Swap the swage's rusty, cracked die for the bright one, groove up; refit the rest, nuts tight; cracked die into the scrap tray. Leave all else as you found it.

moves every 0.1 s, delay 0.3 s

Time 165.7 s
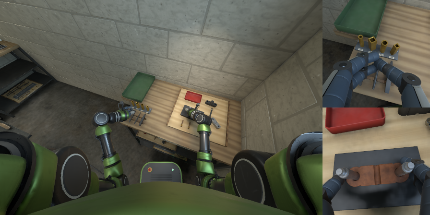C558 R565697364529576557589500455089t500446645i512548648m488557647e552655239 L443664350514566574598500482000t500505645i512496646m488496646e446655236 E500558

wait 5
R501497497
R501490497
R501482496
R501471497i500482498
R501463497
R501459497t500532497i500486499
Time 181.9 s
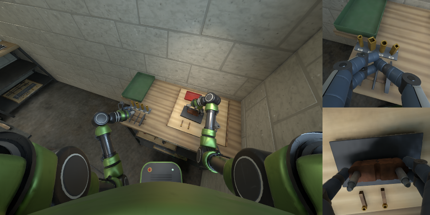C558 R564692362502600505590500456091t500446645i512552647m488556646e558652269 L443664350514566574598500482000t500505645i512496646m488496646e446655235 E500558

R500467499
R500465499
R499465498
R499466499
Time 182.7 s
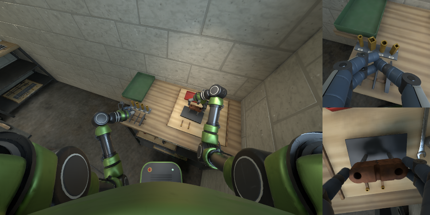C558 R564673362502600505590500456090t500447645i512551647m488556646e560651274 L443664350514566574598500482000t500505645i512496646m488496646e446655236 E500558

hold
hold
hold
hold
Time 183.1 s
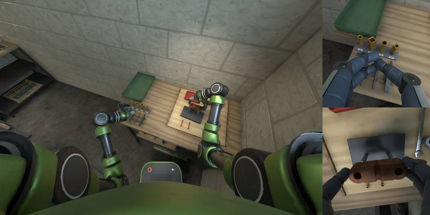C558 R564670362502600505590500457090t500447645i512551647m488556646e560650275 L443664350514566574598500482000t500505645i512496646m488496646e446655236 E500558

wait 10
R501502508500501500500
R503506519500503500500
R506513535500506500500
R509518546500508500500
R511521554500510500500
R512523558500510500500
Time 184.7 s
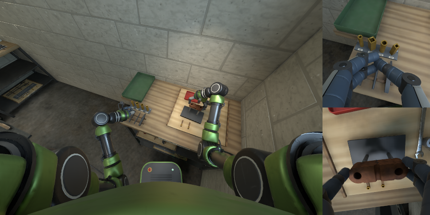C558 R565671365502600505590500456090t500447645i512551647m488556646e560650277 L443664350514566574598500482000t500505645i512496646m488496646e446655236 E500558

R511523560501511500500
R511523560501511500500
R511522558501510500500
R510521554501509500500
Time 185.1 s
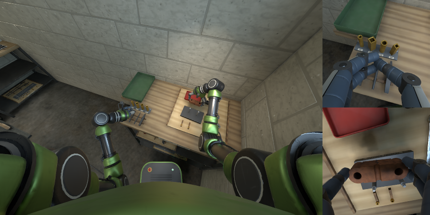C558 R568678380502600504585500447090t500447645i512551647m488556646e562645287 L443664350514566574598500482000t500505645i512496646m488496646e446655235 E500558

R509516545501508499500
R506511533501506499500
R504505520
R501501509501502500500
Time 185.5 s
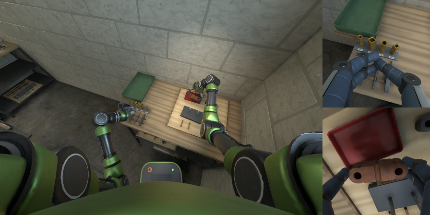C558 R571686399502600503579500438090t500447645i512551647m488556646e565636301 L443664350514566574598500482000t500505645i512496646m488496646e446655235 E500558

R500498502
hold
hold
hold
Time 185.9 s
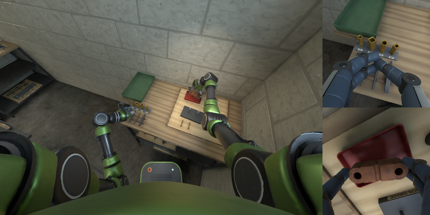C558 R573690407503600504575500434090t500447645i512551647m488556646e566629309 L443664350514566574598500482000t500505645i512496646m488496646e446655235 E500558

R500497499
hold
hold
hold
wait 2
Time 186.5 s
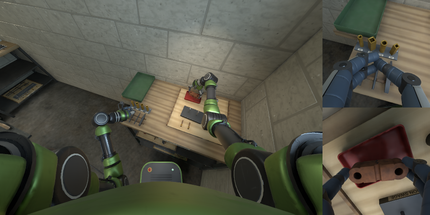C558 R573690408503600504575500434090t500447645i512551647m488556646e566629309 L443664350514566574598500482000t500505645i512496646m488496646e446655235 E500558

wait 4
R501505500500502501500
R502513501499503502500
R502519501499504502500
R501519500
R500515499
R499511498
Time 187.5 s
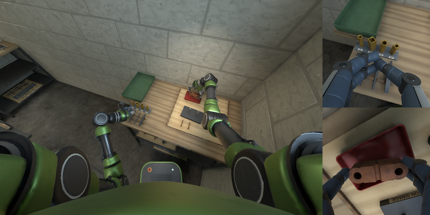C558 R574693408502600503574501432090t500447645i512551647m488556646e567629310 L443664350514566574598500482000t500505645i512496646m488496646e446655235 E500558

R499505499
R499501499
Ri500477498
hold
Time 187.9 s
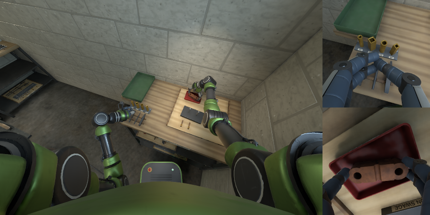C558 R574699408501600503572501431090t500447645i512551647m488556646e567627311 L443664350514566574598500482000t500505645i512496646m488496646e446655235 E500558

hold
hold
hold
R500496498
R499496498
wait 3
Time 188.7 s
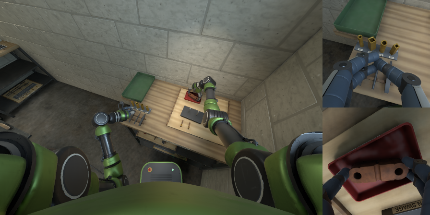C558 R574699408501600503572501431090t500447645i512551647m488556646e567627311 L443664350514566574598500482000t500505645i512496646m488496646e446655235 E500558

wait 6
R500498499t500517500i500488500m500483501
Rt500499500i500500501m500500501
Rt500499500i500501500m500501500
Rt500498500i500502500m500502500
Rt500497500i500503500m500503500
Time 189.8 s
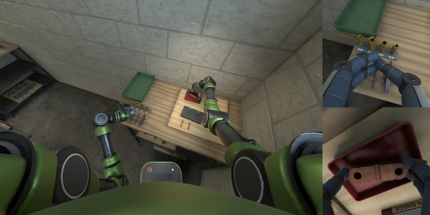C558 R574699408501600503572501431091t500446645i512552647m488557646e567627311 L443664350514566574598500482000t500505645i512496646m488496646e446655235 E500558

R499499498t500494500i500507500m500505500
Ri500507500m500504500
Ri500504499m500499500
Rt500499500
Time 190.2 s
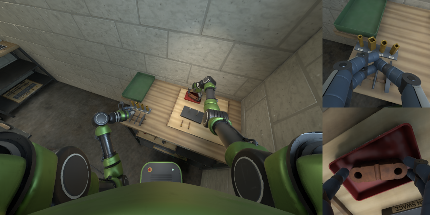C558 R574699409501600503572501431097t500443645i512554647m488560647e568627312 L443664350514566574598500482000t500505645i512496646m488496646e446655235 E500558

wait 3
R500493498
R500484498
R502473494
R507466485500502500500
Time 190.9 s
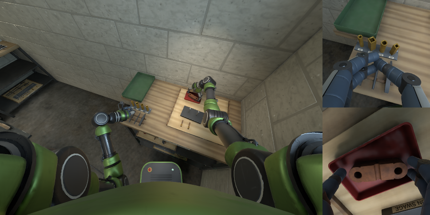C558 R574699409501600503572501431104t500439645i512559646m488560647e567627312 L443664350514566574598500482000t500505645i512496646m488496646e446655235 E500558

R514469471500504500500
R522478456500507499500
R529489444500509499500
R532495438500511499500
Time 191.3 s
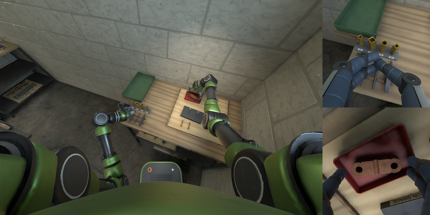C558 R575691406501600503572501430104t500439645i512560646m488560647e567631307 L443664350514566574598500482000t500505645i512496646m488496646e446655235 E500558

R533498436500511499500
R533498436499511499500
R533499436499510499500
R533498436499510500500
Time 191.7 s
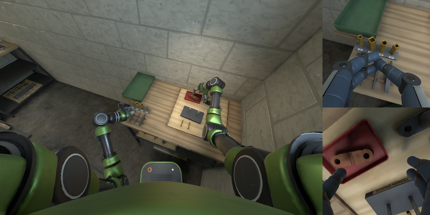C558 R582687393502600504566501425104t500439645i512560646m488560647e568640295 L443664350514566574598500482000t500505645i512496646m488496646e446655235 E500558

R533499436499511500500
R532498436500511500500
R531499438500510499500
R530498441500510499500
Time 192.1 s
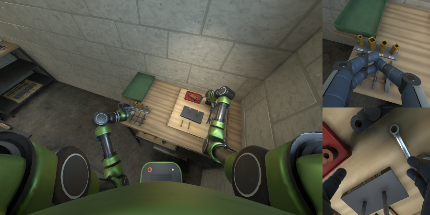C558 R593687373504600503557501418104t500439645i512560646m488560647e567648279 L443664350514566574598500482000t500505645i512496646m488496646e446655236 E500558

R526499449499508499500
R520499460499507499500
R513499473
R507499485
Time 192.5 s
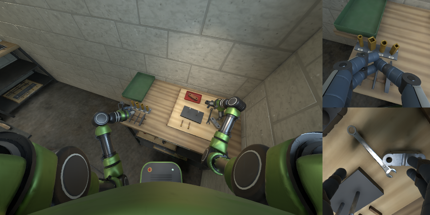C558 R603687354504600503547501412104t500439645i512560646m488560647e565653265 L443664350514566574598500482000t500505645i512496646m488496646e446655236 E500558

hold
hold
hold
hold
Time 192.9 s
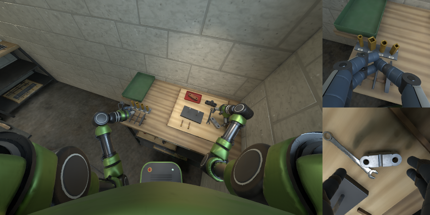C558 R608687344505600503542500409104t500439645i512560646m488560647e563654260 L443664351514566574598500482000t500505645i512496646m488496646e446655236 E500558

hold
hold
R500500499
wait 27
R500506499500501500500t500494500i500506500m500505500
R500513499
R500520498500502500500
R499522498i500502500m500502500
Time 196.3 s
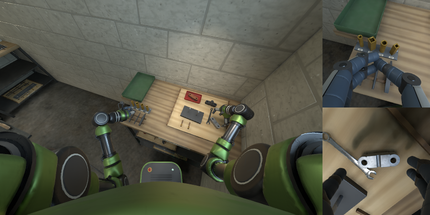C558 R609687343505600502542500409104t500439645i512560646m488560647e563654259 L443664351514566574598500482000t500505645i512496646m488496646e446655236 E500558

R499522499
R499522499
R500521499
R500520499
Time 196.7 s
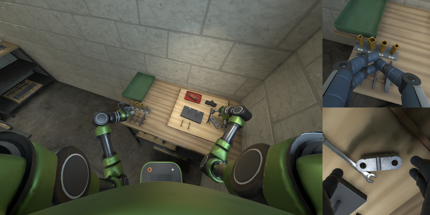C558 R609692343505600502540500408115t500433645i512565646m488565647e562654258 L443664351514566574598500482000t500505645i512496646m488496646e446655236 E500558

R500514499
hold
hold
hold
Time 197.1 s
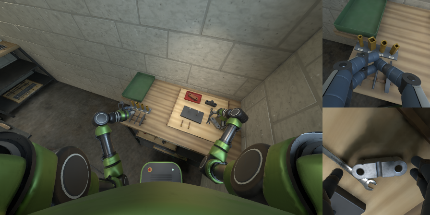C558 R609699343505600502540500408116t500433645i512566646m488566647e562654257 L443664351514566574598500482000t500505645i512496646m488496646e446655236 E500558

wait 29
R498500496t500502500i500498500m500498500
R497501495t500510500i500489500m500490500
R497501495t500512500i500487500m500488500
Rt500512500i500487500m500488500
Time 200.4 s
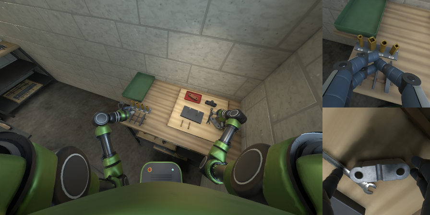C558 R609701343505600502540500408116t500433645i512566646m488566647e561655257 L443664351514566574598500482000t500505645i512496646m488496646e446655236 E500558

R499500498t500501500i500499500m500500501
Rt500511501i500491501m500492501
Rt500525500i500481501m500482501
Rt500534498i500473500m500474500
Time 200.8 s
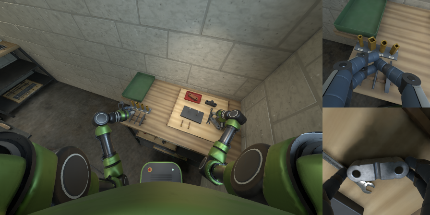C558 R608701342505600502540500408096t500443645i512556646m488556646e561655256 L443664351514566574598500482000t500505645i512496646m488496646e446655236 E500558

hold
Rt500535496i500470498m500471498
hold
R500498499
R500492499
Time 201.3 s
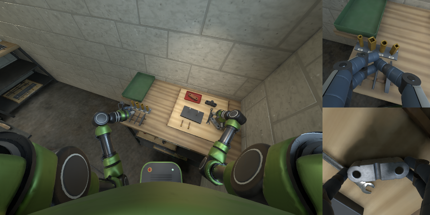C558 R608701342505600502540500408092t500446645i512555646m488556647e561655256 L443664351514566574598500482000t500505645i512496646m488496646e446655236 E500558

R500484499
R497470501500499500500
R492458503500497500500
R482447507500492500500
R471444512500487500500
